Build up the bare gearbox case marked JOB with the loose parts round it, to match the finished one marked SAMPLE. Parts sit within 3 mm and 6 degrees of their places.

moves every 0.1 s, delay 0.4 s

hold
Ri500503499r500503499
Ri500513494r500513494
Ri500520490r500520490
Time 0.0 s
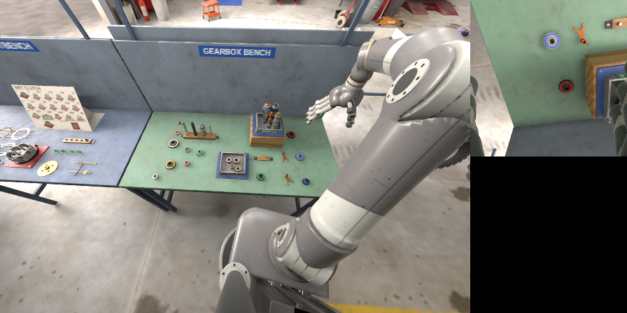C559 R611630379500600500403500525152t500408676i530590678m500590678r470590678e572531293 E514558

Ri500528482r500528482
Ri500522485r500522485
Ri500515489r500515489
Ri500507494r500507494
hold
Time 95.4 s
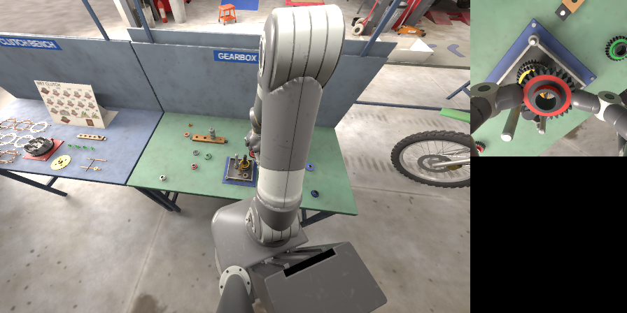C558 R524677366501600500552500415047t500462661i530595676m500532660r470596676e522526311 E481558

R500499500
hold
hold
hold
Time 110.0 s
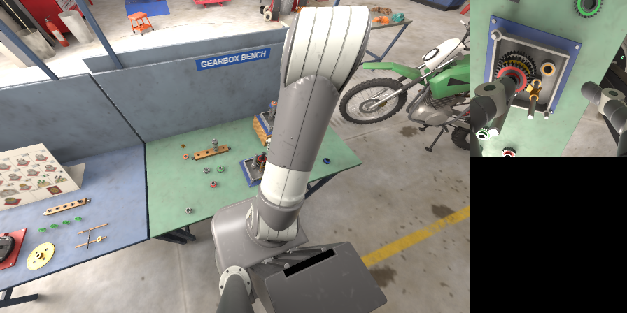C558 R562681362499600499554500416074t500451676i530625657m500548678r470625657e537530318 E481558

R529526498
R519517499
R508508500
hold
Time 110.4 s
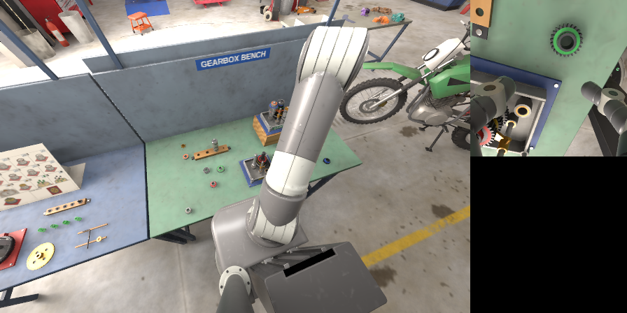C558 R579697361500600500555500416074t500451676i530625657m500548678r470625657e553541329 E481558

R500499500500499500500
hold
hold
R499494500
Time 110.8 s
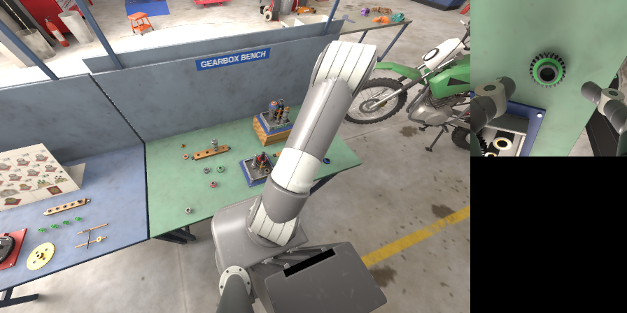C558 R587704361500600500555500416074t500451676i530625657m500548678r470625657e559545332 E481558

R499486500
R500476500
R500468500
R500464500
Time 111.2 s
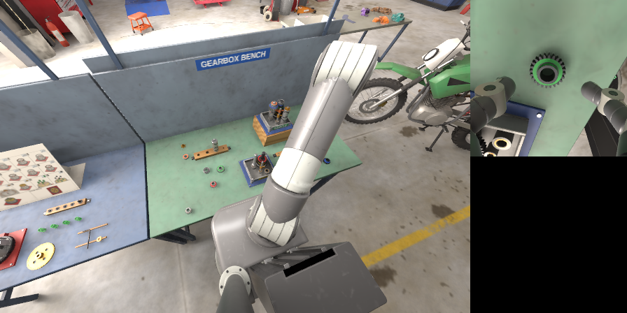C558 R586704360500600500556500417074t500451676i530625657m500548678r470625657e558544331 E481558

R500465500
R500473500
R500483500
R500493501
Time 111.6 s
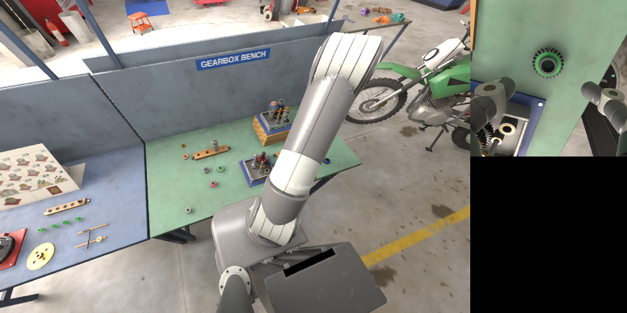C558 R586692361500600500556500417074t500451676i530625657m500548678r470625657e552536323 E481558

R500498500
hold
hold
R500506500
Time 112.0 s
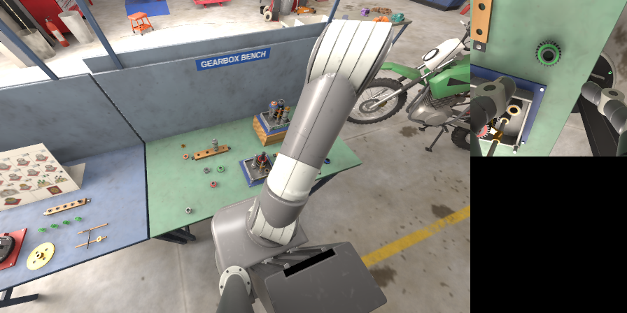C558 R586682361500600500556500417074t500451676i530625657m500548678r470625657e548532318 E481558

R501514500
R501525500
R500533501
R500536500e517520520
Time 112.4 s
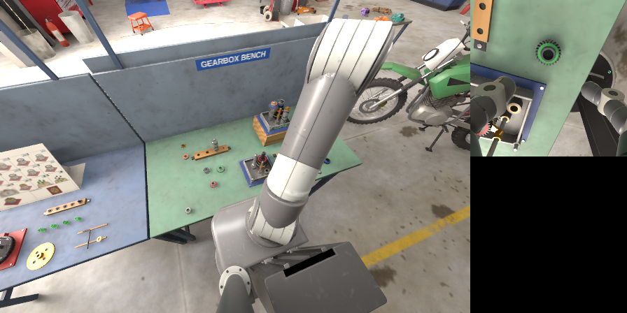C558 R586682361500600500556500417074t500451676i530625657m500548678r470625657e548532319 E481558

R500534500500501499500e518520518
R500526500e514516514
R500517500e508510509
R500508500e504505504
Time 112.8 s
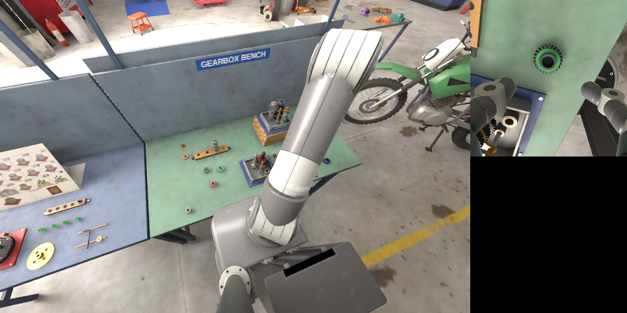C558 R587696360500600499556500417074t500451676i530625657m500548678r470625657e554539327 E481558

Re501501500
hold
hold
R500494500
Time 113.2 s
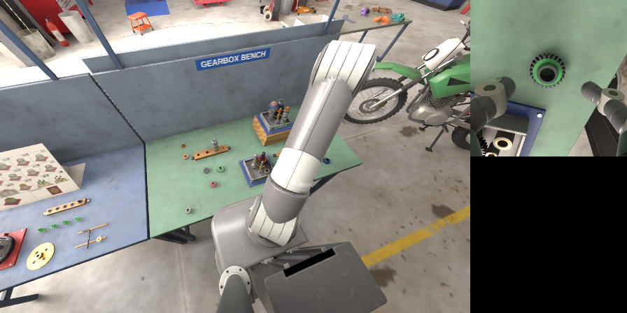C558 R587704361500600499555499416074t500451676i530625657m500548678r470625657e558545332 E481558

R500486499
R500475499
R499467499
R500464500
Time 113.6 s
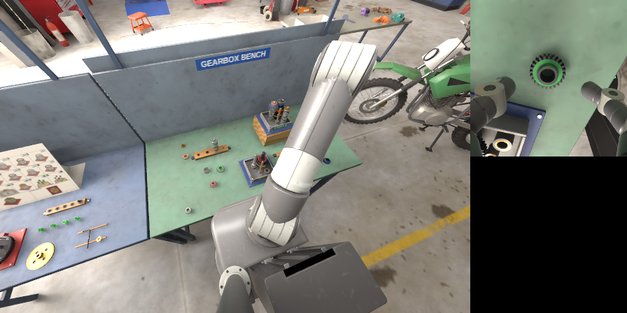C558 R587703361500600500555499416074t500451676i530625657m500548678r470625657e558544331 E481558

R500465500
R500473501
R500483501
R500492500
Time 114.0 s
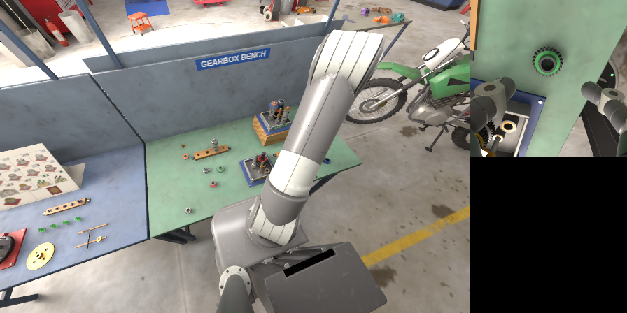C558 R587690360501600500555500417074t500451676i530625657m500548678r470625657e551536323 E481558

R500498500
hold
hold
R500506500
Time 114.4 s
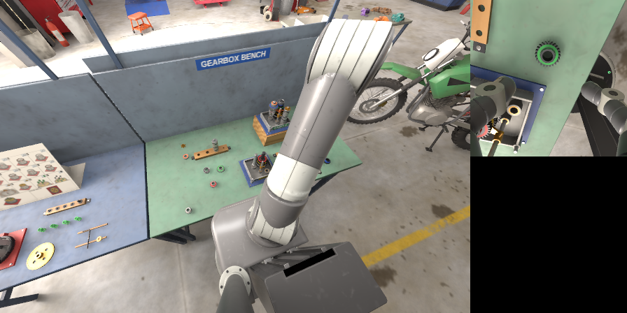C558 R587681360500600500555500416074t500451676i530625657m500548678r470625657e548532318 E481558

R500514500
R500525500
R501532500501500500500
R500536500
R500535500
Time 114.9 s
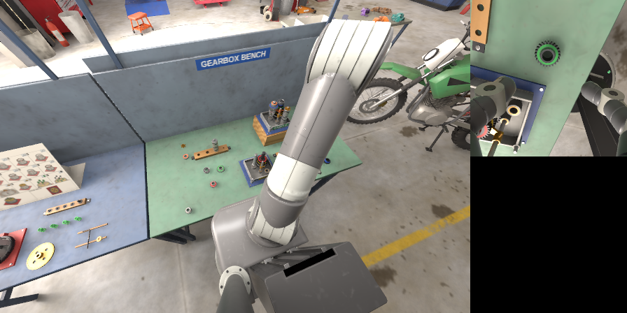C558 R587684361500600499555499417074t500451676i530625657m500548678r470625657e549533320 E481558

R500526500
R500516500
R499508500
R499502500500499500500
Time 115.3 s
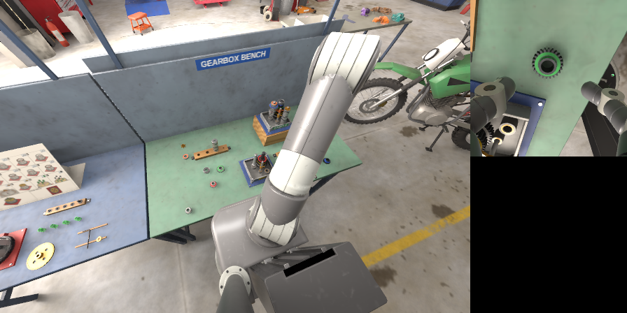C558 R587699361500600500555500417074t500451676i530625657m500548678r470625657e555542330 E481558

hold
hold
R500494499
R500486500
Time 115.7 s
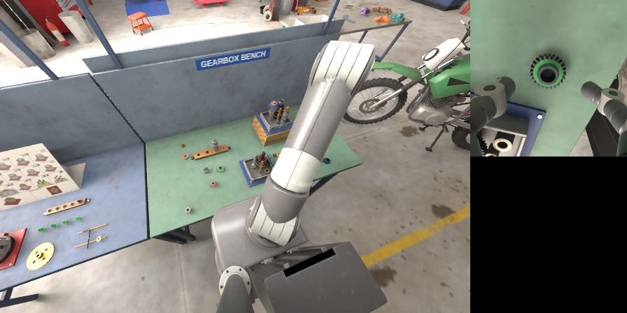C558 R587704361500600500556500417074t500451676i530625657m500548678r470625657e558545332 E481558

R500476500
R500468499e489480480
R500464500
R500465500
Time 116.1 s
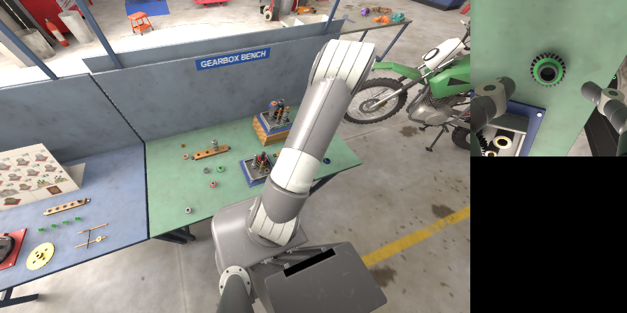C558 R587701361500600500556500417074t500451676i530625657m500548678r470625657e556543330 E481558

R500473500
R500483500
R500492501
hold
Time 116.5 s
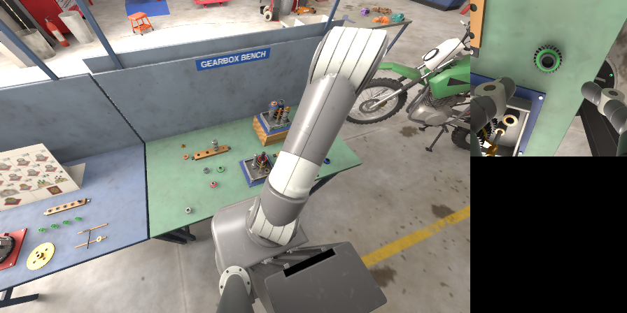C558 R587686361500600500556500417074t500451676i530625657m500548678r470625657e550534321 E481558

hold
hold
R500506499
R500514499
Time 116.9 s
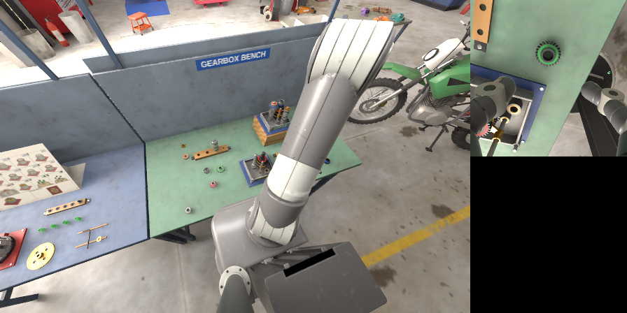C558 R587681361500600500556500417074t500451676i530625657m500548678r470625657e548532318 E481558

R500525500
R500532501501501500500
R500536500
R501535499
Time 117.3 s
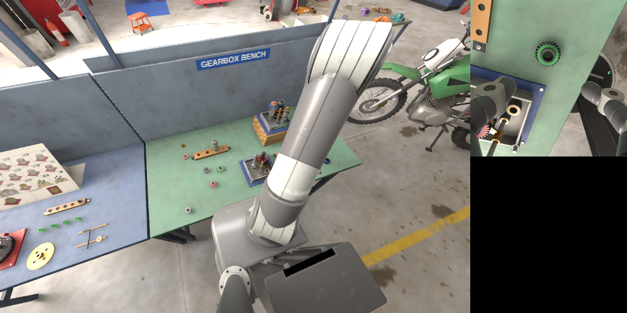C558 R587684361500600500556500417074t500451676i530625657m500548678r470625657e549533320 E481558

R500526499
R500516499
R499508499
hold
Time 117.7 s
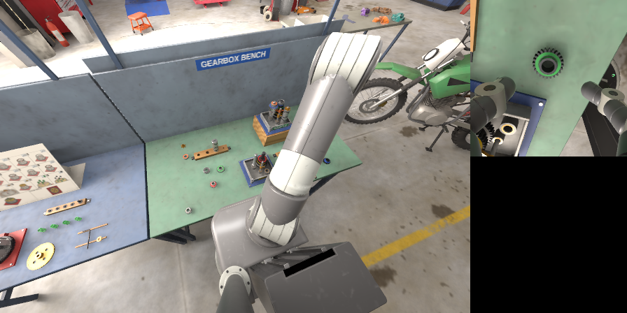C558 R587700361500600500555500417074t500451676i530625657m500548678r470625657e556542329 E481558

hold
hold
R500493500
R500486500
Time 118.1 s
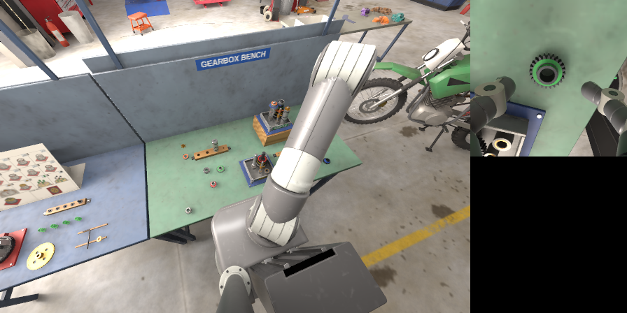C558 R587704360500600501555500417074t500451676i530625657m500548678r470625657e558545332 E481558

R500475500
R500467500
R500463500e485480477
R499465500e487482477
R500473500
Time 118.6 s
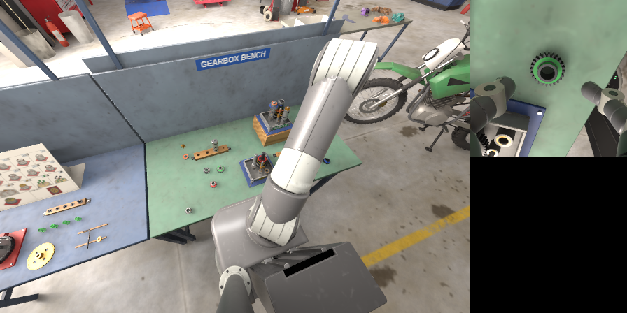C558 R587700360500600501555500417074t500451676i530625657m500548678r470625657e555540328 E481558

R500483500
R500492501
hold
hold
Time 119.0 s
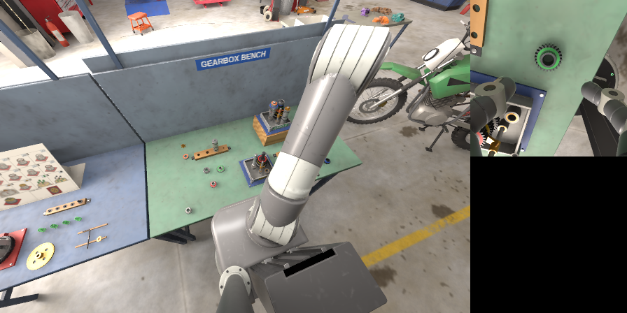C558 R587684361500600501555501416074t500451676i530625657m500548678r470625657e549532319 E481558

hold
R500506500
R500514500
R500525500
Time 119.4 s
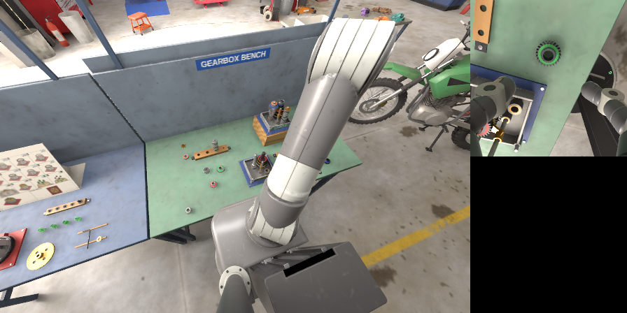C558 R587681361500600501555501417074t500451676i530625657m500548678r470625657e548531318 E481558

R500533500
R500536500499500500500
R500535500
R500527500
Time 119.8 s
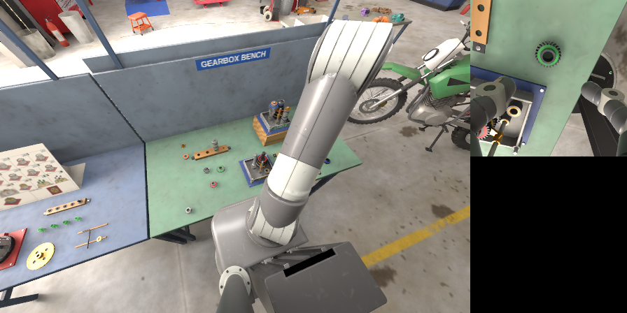C558 R587685361500600501555500417074t500451676i530625657m500548678r470625657e551535322 E481558

R500517499
R500507499
hold
hold
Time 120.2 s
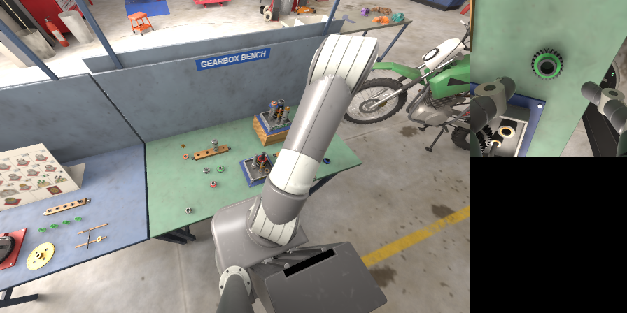C558 R587701360500600499555499417074t500451676i530625657m500548678r470625657e556544331 E481558

R500494500
R500486500
R499475500
R499468500
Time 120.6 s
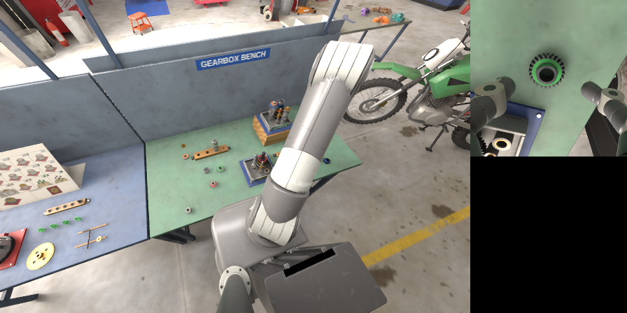C558 R587704360500600499555500416074t500451676i530625657m500548678r470625657e558545332 E481558

R500464500e487479477
R500465500
R501473500
R500483500
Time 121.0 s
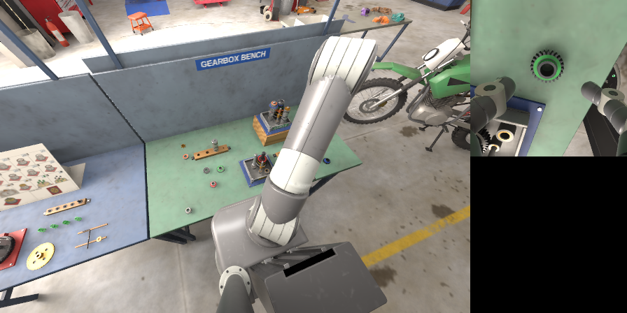C558 R587696360500600500555500416074t500451676i530625657m500548678r470625657e552538326 E481558

R500492501
hold
hold
hold
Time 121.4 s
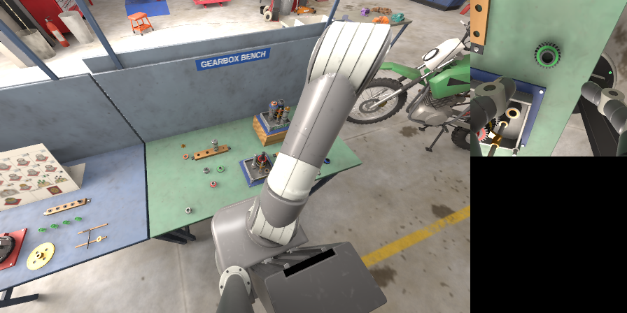C558 R587683361500600500555500416074t500451676i530625657m500548678r470625657e548532319 E481558

R500506500
R500514500500499500500
R500524500
R500532500
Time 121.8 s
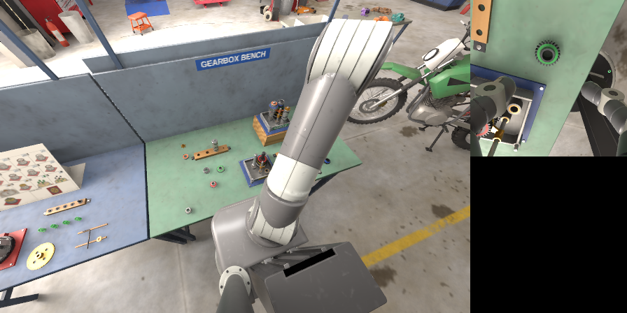C558 R587681361500600500555500416074t500451676i530625657m500548678r470625657e548532318 E481558

R500536500501500500500
R500535500
R500527500
R499517499
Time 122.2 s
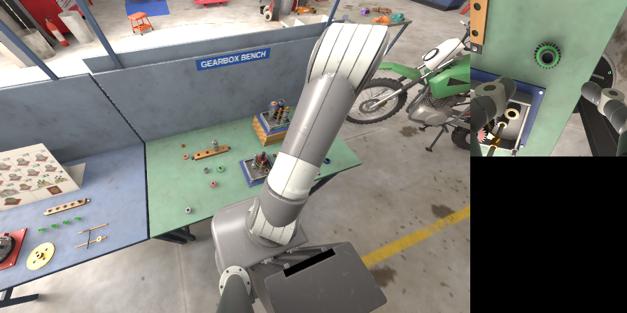C558 R587689360500600499556500417074t500451676i530625657m500548678r470625657e552537325 E481558

R499507499
hold
R500500500
hold
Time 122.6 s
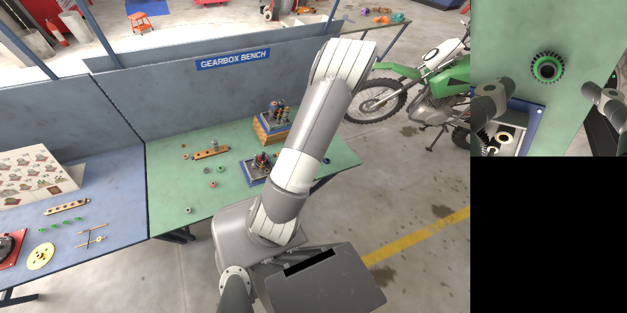C558 R587703361500600500556500417074t500451676i530625657m500548678r470625657e558544332 E481558

R500499500
R500493500
R500486500
R500476500
R499468499
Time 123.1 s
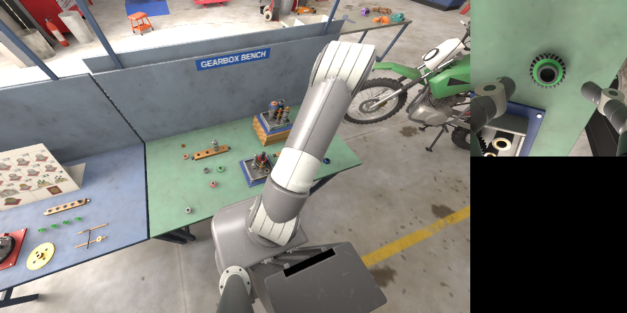C558 R587704360500600500556500417074t500451676i530625657m500548678r470625657e558545332 E481558

R500464500
R500465500e487482477
R500473500
R500483500
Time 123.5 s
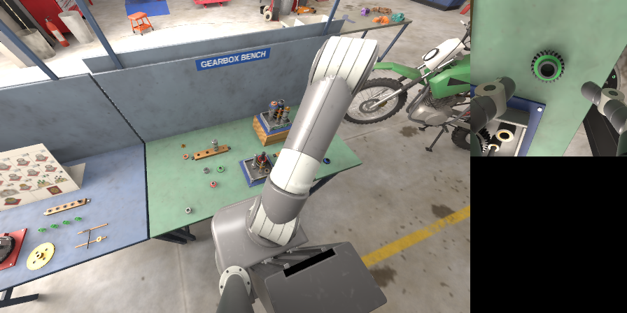C558 R587696360500600500556500417074t500451676i530625657m500548678r470625657e553538326 E481558

R500492501
hold
hold
hold
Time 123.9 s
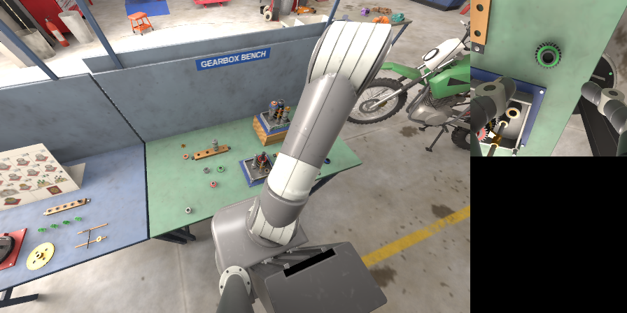C558 R587682361500600501556501417074t500451676i530625657m500548678r470625657e548532318 E481558

R500506500
R500514500
R500525500
R500532500
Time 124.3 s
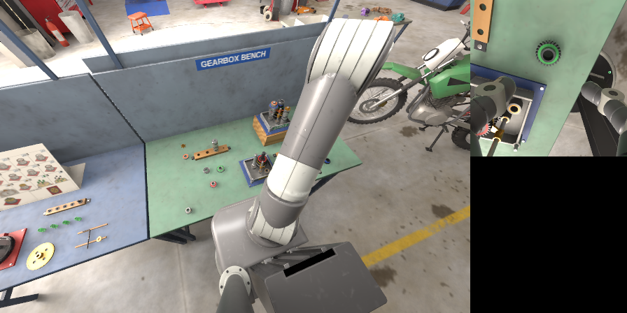C558 R587681361500600500556500417074t500451676i530625657m500548678r470625657e548532318 E481558

R500536500
R500535500
R500527500
R500516499
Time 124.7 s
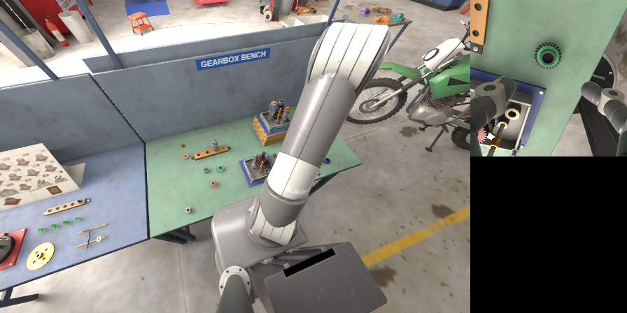C558 R587689360500600500556500417074t500451676i530625657m500548678r470625657e552537325 E481558

R500507499
hold
hold
R499507500t500504494m500496495
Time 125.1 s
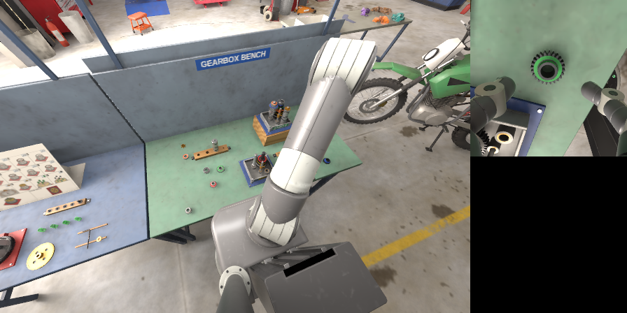C558 R587703360500600500556500417074t500451676i530625657m500548678r470625657e557544332 E481558

R499516500500499500500t500505493m500495494
R500522501t500505493m500495493
R501524501500499500500t500505492m500495492
R500523500t500505493m500496493
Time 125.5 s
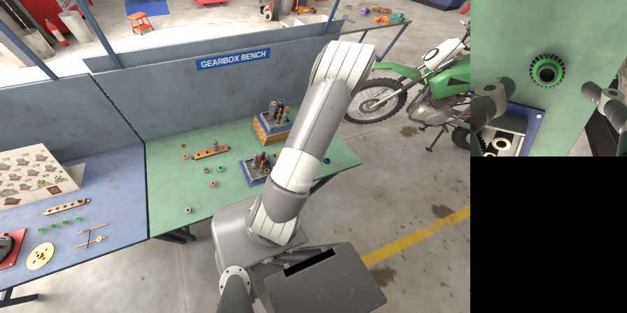C558 R587704361500600500556500417074t500451676i530625657m500548678r470625657e558545333 E481558

R499519500t500503494m500496493
R499514500500499499500t500502496m500496492
R500509500t500501497m500496494
R500509499500500500500t500501498m500495497
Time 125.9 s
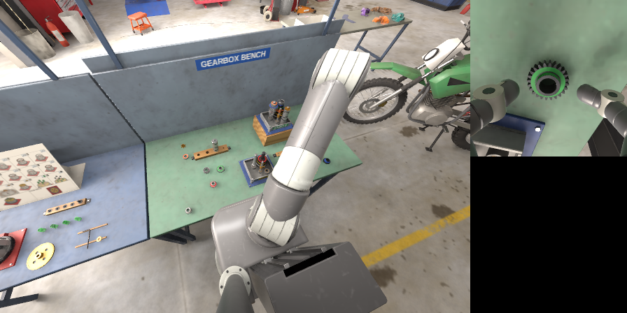C558 R587714361500600500557500418058t500458667i530625657m500540669r470625657e563553338 E481558

R501509498t500502497m500495499
Rt500503499m500501500
R501505499t500504501m500502501
R500504500t500499503m500501501
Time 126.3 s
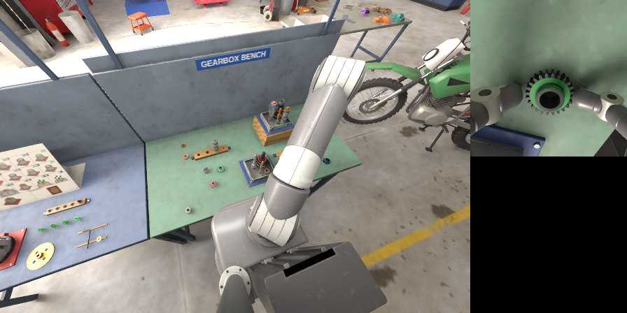C558 R587719361500600500558500418049t500462660i530625657m500534660r470625657e566556339 E481558

R500504499t500504502i500497503m500492499r500496503
Rt500508500i500493506m500484496r500493506
Rt500513498i500493506m500479492r500493506
Ri500492506m500482493r500492506
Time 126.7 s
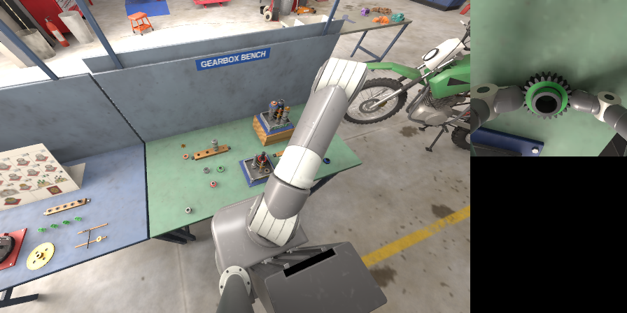C558 R587720361500600500558500418045t500464657i530625657m500532658r470625657e566557340 E481558

Rt500515495i500492506m500481492r500492506
Rr500492506
Ri500492506r500492505
Rt500514496m500480492r500492505
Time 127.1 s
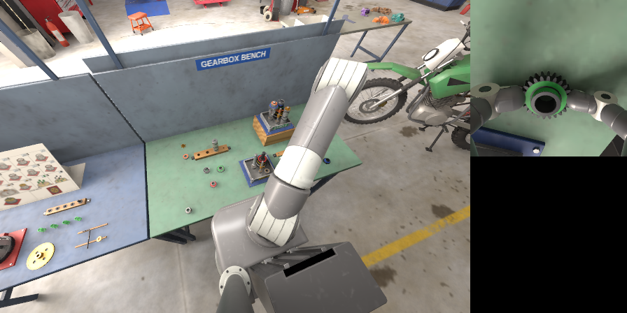C558 R587720361500600501558501418039t500465657i530622660m500527658r470619662e566556340 E481558

R500501499r500492505
R499496500i500492506r500492505
R498489501i500492506r500492505
R496480502i500492506m500479491r500492505
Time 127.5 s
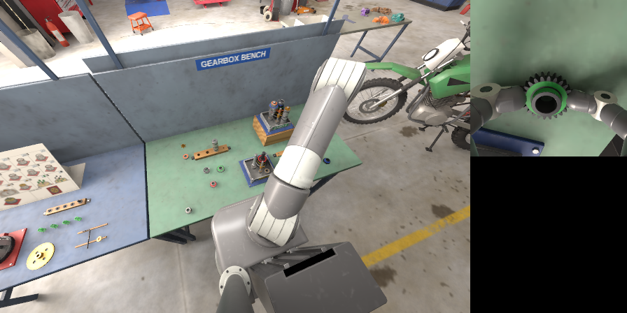C558 R587720361500600500557500418039t500466656i530620661m500528658r470610668e565557340 E481558

R489469503500497500500i500492505r500492504e483475486
R481461504500495500500i500492505
R472459506500494500500i500492505
R465461507500493500500i500492505r500497501
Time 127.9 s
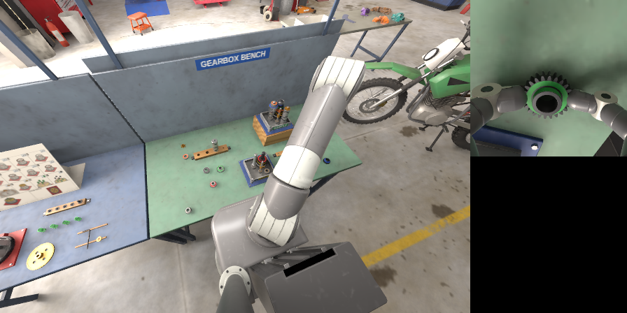C558 R586717361500600500557500418039t500466657i530613666m500528659r470604672e562553338 E481558

R462462509499492500500i500492504r500497501
R462462509499492500500
R461463509499492500500
R459465509500492501500i500497501
